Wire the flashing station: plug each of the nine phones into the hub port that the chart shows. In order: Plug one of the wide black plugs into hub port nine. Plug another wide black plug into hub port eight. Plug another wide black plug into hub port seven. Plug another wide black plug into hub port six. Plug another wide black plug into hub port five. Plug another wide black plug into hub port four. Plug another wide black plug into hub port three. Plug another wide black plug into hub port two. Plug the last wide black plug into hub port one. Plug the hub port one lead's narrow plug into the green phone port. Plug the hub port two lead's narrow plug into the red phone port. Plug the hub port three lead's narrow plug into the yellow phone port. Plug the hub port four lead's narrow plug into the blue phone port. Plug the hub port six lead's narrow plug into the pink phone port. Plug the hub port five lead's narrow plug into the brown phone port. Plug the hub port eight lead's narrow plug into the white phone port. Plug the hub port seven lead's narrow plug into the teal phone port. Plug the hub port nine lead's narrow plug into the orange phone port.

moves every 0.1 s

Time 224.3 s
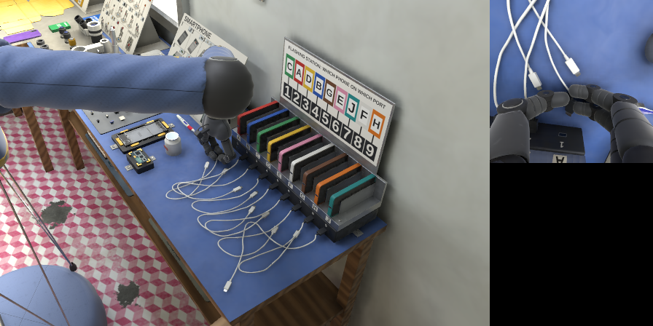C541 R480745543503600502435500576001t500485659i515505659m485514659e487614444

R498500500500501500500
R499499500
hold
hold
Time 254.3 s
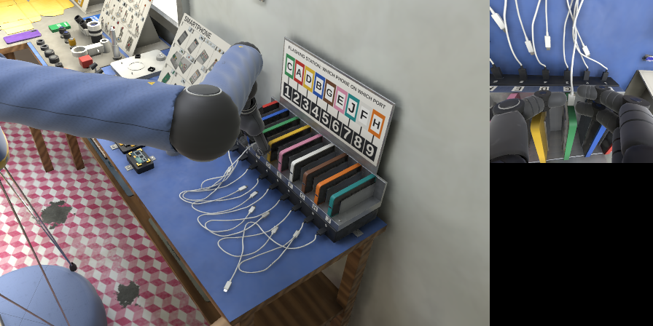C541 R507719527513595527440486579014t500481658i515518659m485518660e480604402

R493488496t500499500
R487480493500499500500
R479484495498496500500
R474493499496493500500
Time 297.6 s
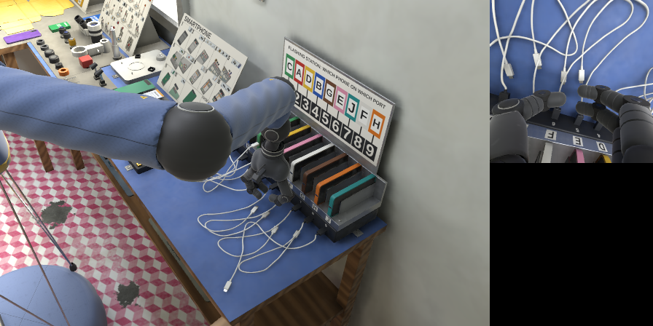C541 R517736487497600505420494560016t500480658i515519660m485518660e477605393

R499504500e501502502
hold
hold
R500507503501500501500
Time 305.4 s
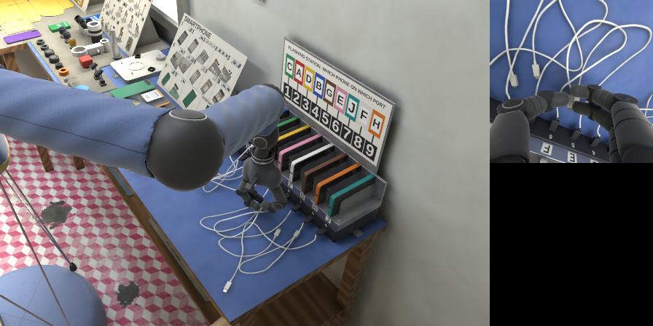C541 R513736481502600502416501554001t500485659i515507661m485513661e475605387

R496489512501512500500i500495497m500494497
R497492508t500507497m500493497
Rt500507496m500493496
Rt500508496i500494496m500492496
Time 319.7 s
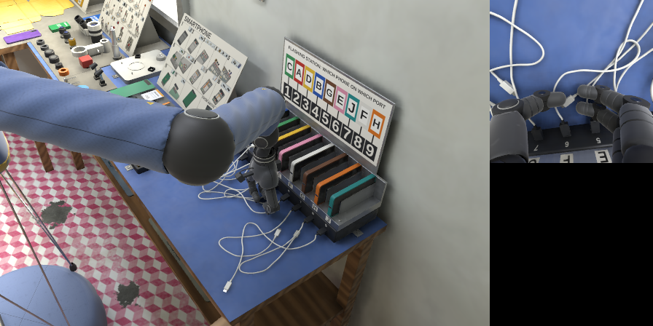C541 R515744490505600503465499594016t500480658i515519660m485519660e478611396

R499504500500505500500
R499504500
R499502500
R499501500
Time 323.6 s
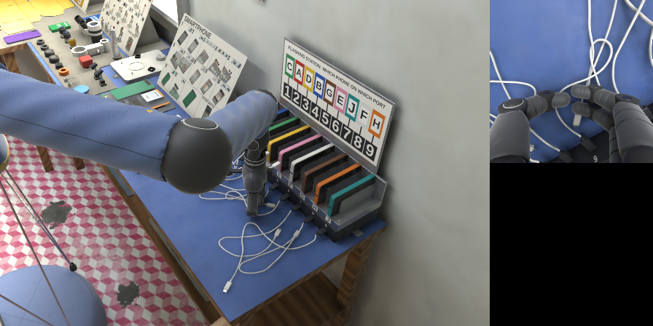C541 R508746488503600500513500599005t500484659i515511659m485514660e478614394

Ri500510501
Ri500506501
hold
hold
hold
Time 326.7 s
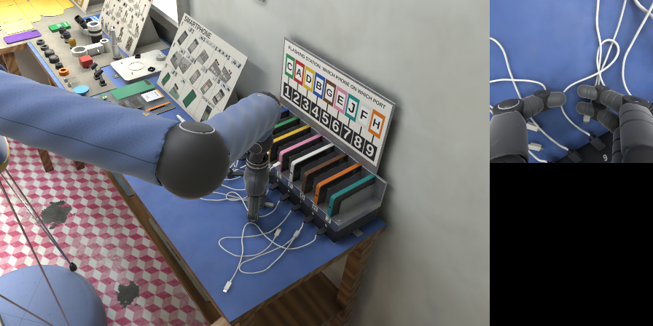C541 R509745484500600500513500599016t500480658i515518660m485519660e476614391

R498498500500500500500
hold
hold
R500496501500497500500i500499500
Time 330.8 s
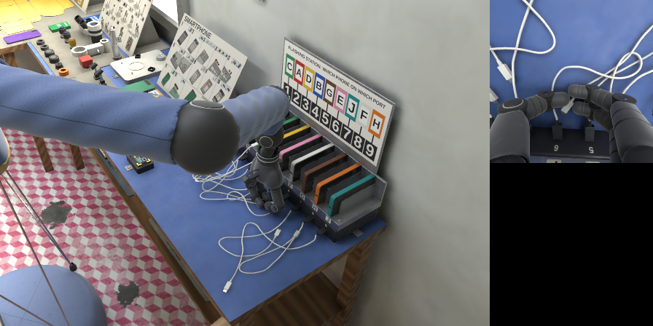C541 R517746490501600498443502582000t500486658i515503658m485513660e480611402

Rt500508496
Rt500507496i500498499m500493497
Rt500504498i500500501m500495498
Rt500505498m500494498
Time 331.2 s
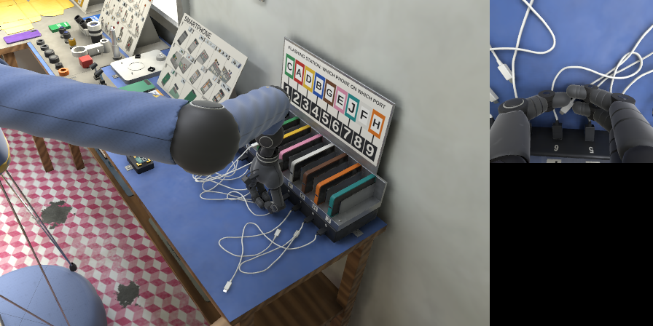C541 R517746490501600498443502582000t500487658i515502658m485513660e480611402

Rt500504498
Rt500505497i500499500
Rt500507496i500498499m500492497
R499498500i500497499
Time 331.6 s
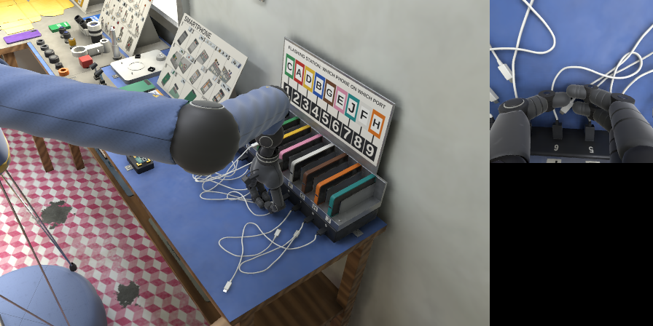C541 R517746490501600498443502582000t500487658i515501658m485513660e480611402

Rt500508495i500497498m500491496
Rt500507496i500498499m500492497
Rt500505497i500500501m500493497
Rt500504498i500501501m500494498
hold
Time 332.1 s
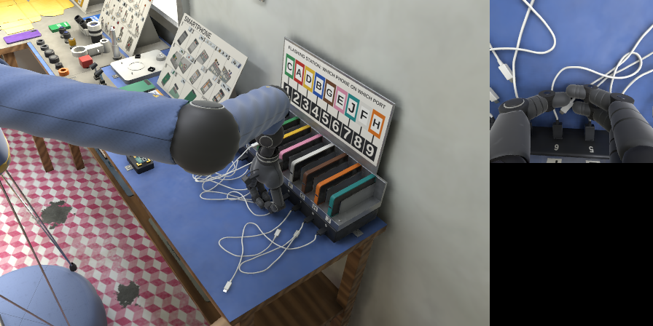C541 R517746490501600498443502582000t500487659i515501658m485513660e480611402

hold
R498497500500502500500
R496496499500505500500
R494496497500511500500e500500497
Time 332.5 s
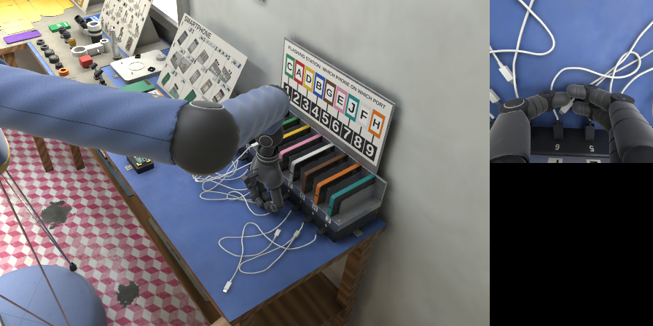C541 R516746490501600498446502584000t500487659i515502659m485512661e480611401

R492497496500516500500e499501496
R490497496500518500500t500505497i500499500m500494498e498504494
R489498496500519500500t500506496i500498499m500494497e499505494
R489499496500519500500t500507496m500493497
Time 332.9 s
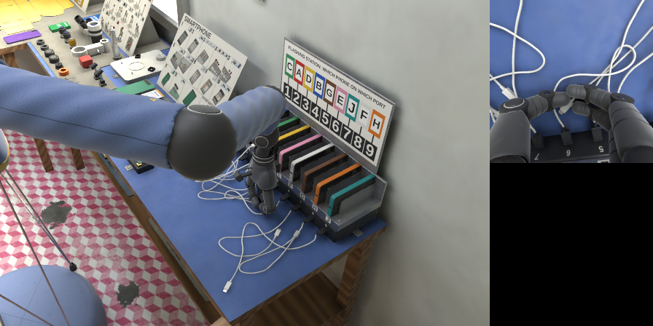C541 R513745488501600498468502595000t500487659i515501659m485512661e479611399

R489499496500519500500t500508495i500497498m500492496
R489499496500518500500t500509495i500497498
R489500496500516500500t500509494i500496498m500491496
R492501497500512500500t500507496m500495498
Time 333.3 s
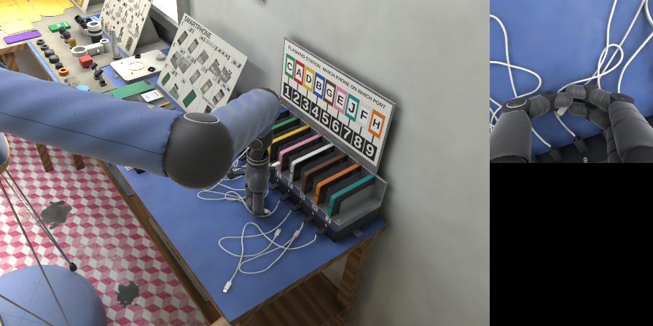C541 R509745487501600498494502600000t500491657i515501658m485505657e478613395

R495501498500507500500i500495498
R497500500500503500500m500497499
hold
hold
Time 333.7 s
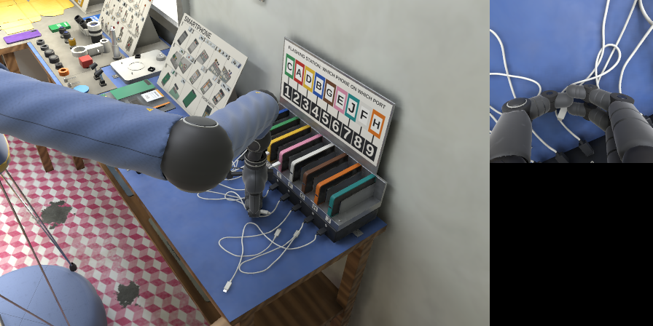C541 R508746486500600498501502600000t500491657i515501658m485504657e478613395

Rt500506496
hold
hold
hold
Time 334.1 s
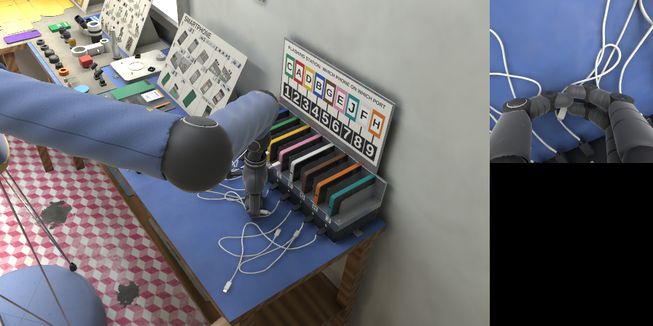C541 R508746486500600498501502600000t500491657i515501658m485504657e478613395

Rt500501498i500501499m500502500
Rt500494501i500511502m500510502
Rt500489502i500512501m500513502
Ri500512501m500512502
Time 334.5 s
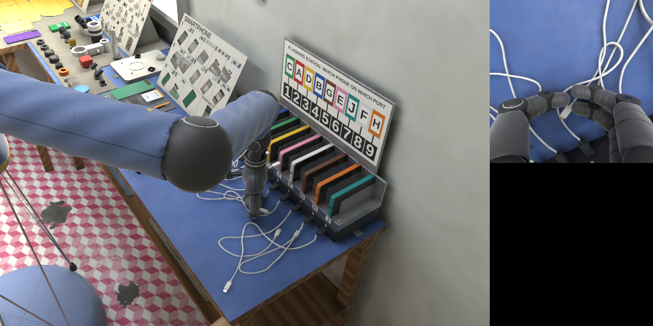C541 R508746486500600498501502600005t500484658i515510659m485513659e478613395

Ri500510501m500508501
Rt500496500m500505501
Rm500504501
hold
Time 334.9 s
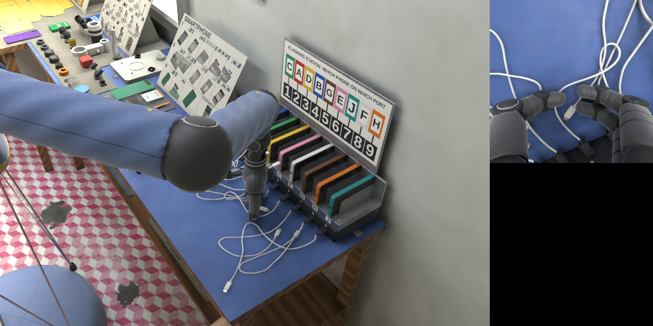C541 R508746486500600498501502600016t500479659i515518660m485519659e478613395

hold
Rt500501500m500502501
Rm500502502
hold
Rm500501502
hold
R499498500
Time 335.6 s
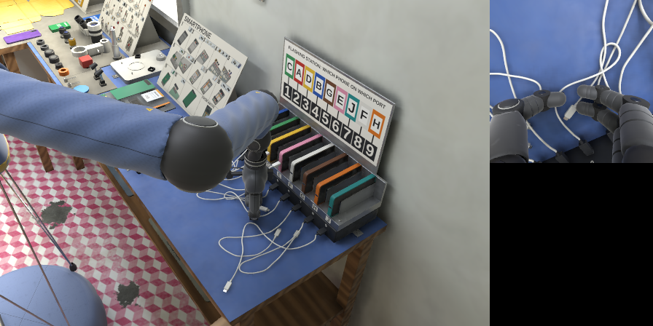C541 R508746486500600498501502600016t500480658i515518660m485519660e478613395

R499495500501501500500
R500492500502502500500
R503492501502506500500
R506494502502511499500m500499499
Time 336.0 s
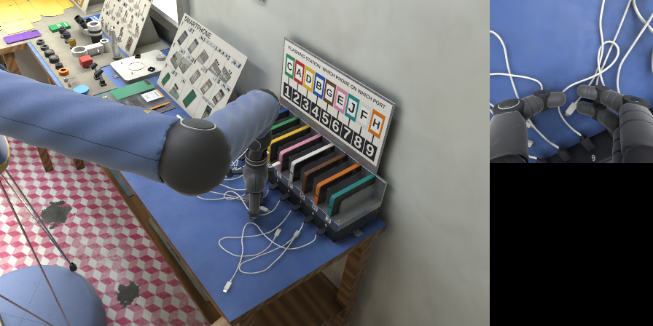C541 R508744486500600500505500600016t500480658i515518660m485520661e477613392

R508497503502513498500
R508499502502513498500
R507500501501511499500
R505500501501508500500
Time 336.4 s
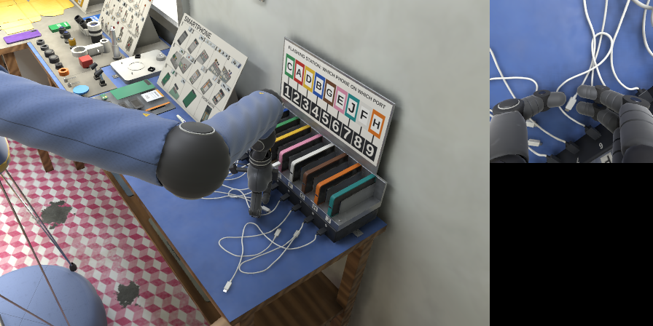C541 R512744487502600503523497597016t500480658i515518660m485519660e477614392

R503500501
hold
R499498500
hold
R499498501499501499500m500499499
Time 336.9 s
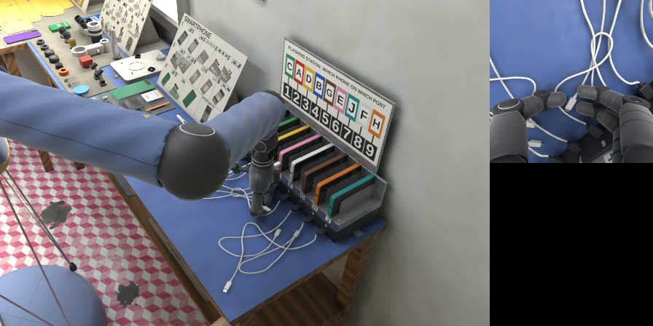C541 R513744487502600503526496597016t500480658i515518660m485519660e476615392

R503499501499505499500
R506499501499509500500
R504501501499509500500
R500503501499506500500
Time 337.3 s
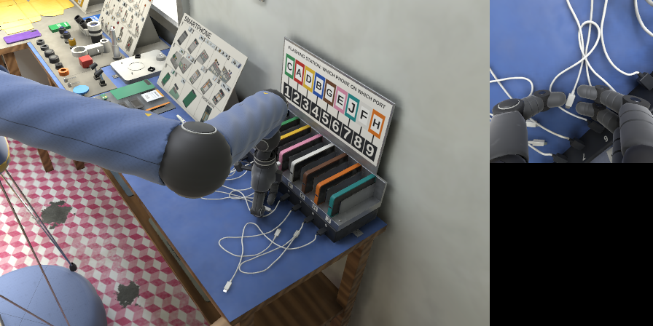C541 R515745488503600502535497594016t500480658i515518660m485518660e477615393

R499503500
R499502500e501500503
R499501500
hold
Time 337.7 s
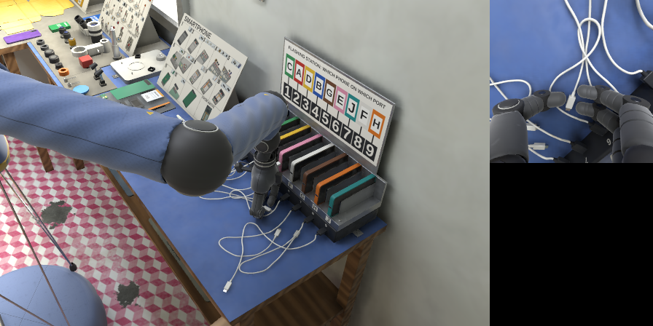C541 R515746488503600501537498593016t500480658i515519660m485518660e478615394

hold
hold
Rt500505500i500495500m500496500
R498499500
Ri500495500m500496500
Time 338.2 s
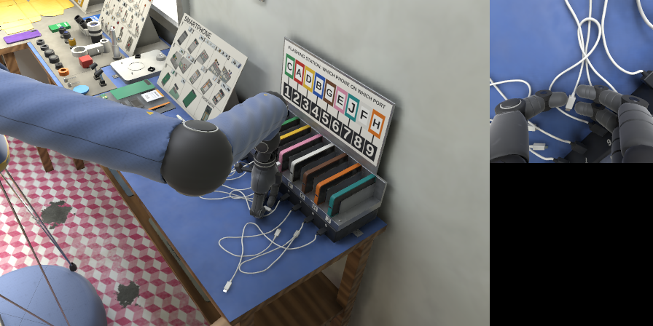C541 R515746488503600501537498593010t500483658i515516660m485516660e478615394

Rt500503500i500495500m500496500
Rt500503500i500495500m500496500
Rt500500501i500495500m500496500
Rt500498500i500494500m500501500
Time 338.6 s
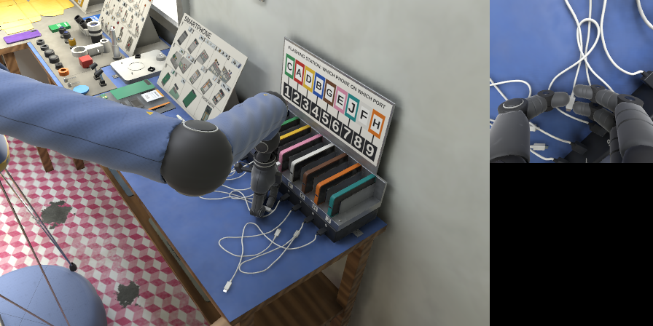C541 R515746488503600501537498593004t500485659i515512661m485513660e478615394

Ri500494499
Ri500494499
Ri500494499
Rt500503499i500498499m500498500
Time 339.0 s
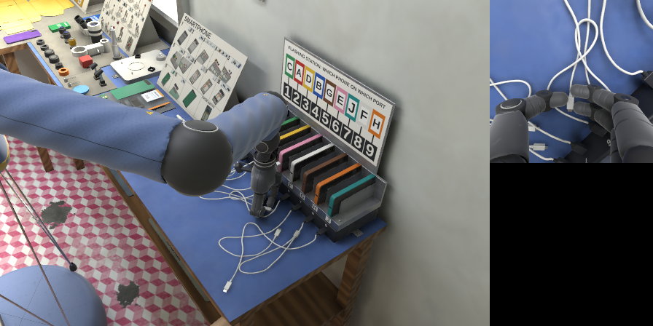C541 R515746488503600501537498593005t500483659i515507661m485514660e478615394

Rt500504498i500498498m500497499
hold
Rt500504499m500497499
hold
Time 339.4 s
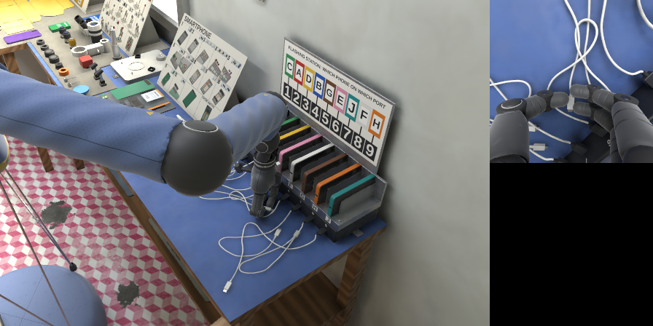C541 R515746488503600501537498593003t500485658i515507660m485514660e478615394

Rt500503499
hold
hold
R499498501
hold
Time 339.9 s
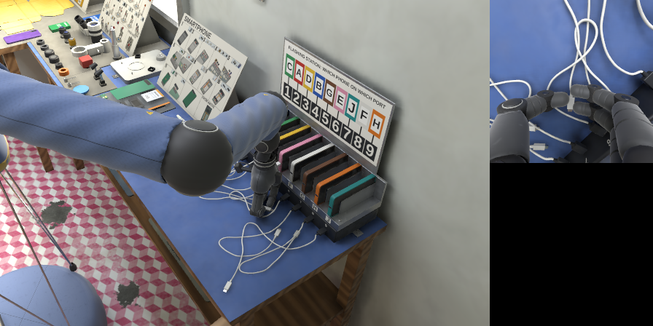C541 R515746488503600501537498593003t500485658i515507660m485514660e478615394

R499498500
hold
hold
hold
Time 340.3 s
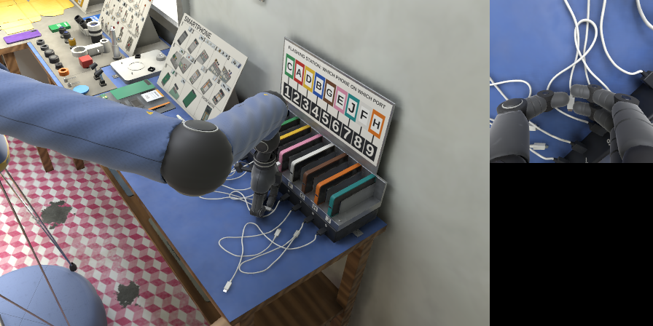C541 R515746488503600501537498593003t500485658i515507660m485514660e478615394

R498493498500496500500
R497487496500491500500
R498485494500487499500
R499486493500485499500t500504498i500496498
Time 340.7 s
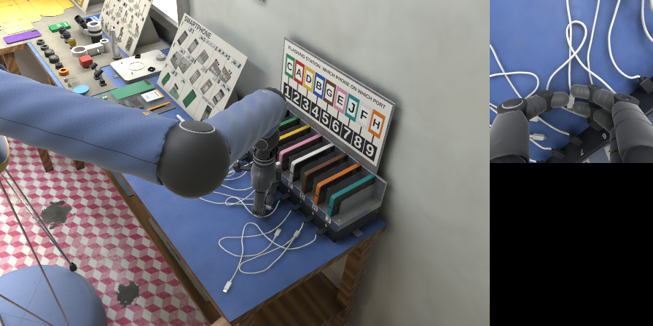C541 R515742486504600502524497597002t500485658i515507660m485513660e477613392

R500487492500484500500m500497498
R501488492500484501500m500496498
R503489493500484500500t500505497i500495497
R503489493500483500500m500495498e498493495
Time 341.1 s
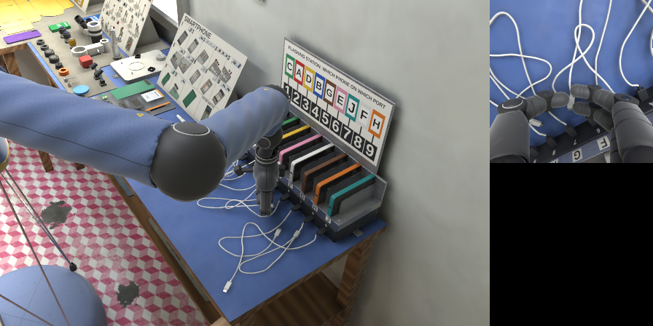C541 R516738482503600503500497600002t500485658i515507660m485513660e475611388

R503489493500484500500t500506497i500494497
R503490493500486500500
R501493495500491500500t500507496m500494497
Rt500508496i500493496m500493497
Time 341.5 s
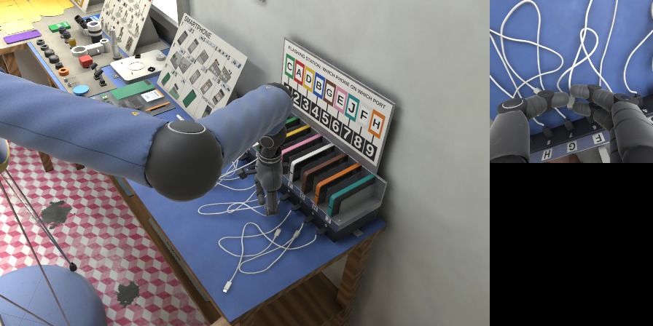C541 R517735480502600503483497599002t500486658i515507661m485513660e474609386

R499498501
Rm500492496
Rt500509496i500492496
hold
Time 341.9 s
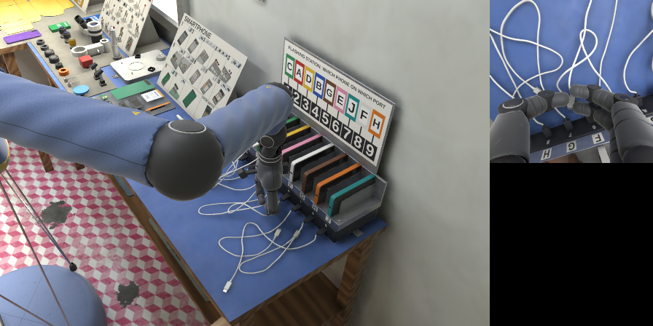C541 R517735480502600503483497599001t500486659i515507661m485513661e474609386

Rt500509495
hold
Ri500492495m500491496
hold
hold
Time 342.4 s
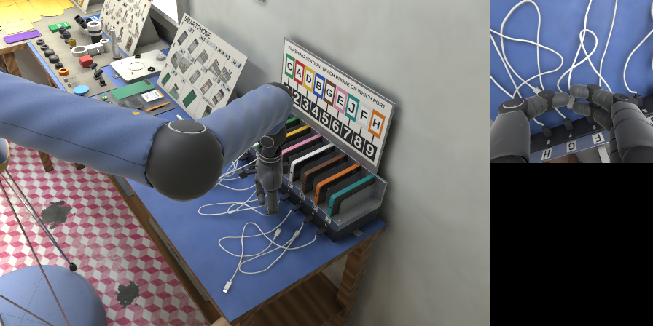C541 R517735480502600503483497599001t500486659i515506661m485513661e474609386

hold
R504489498502494499500
R509481496504488498500
R512475494506485498500
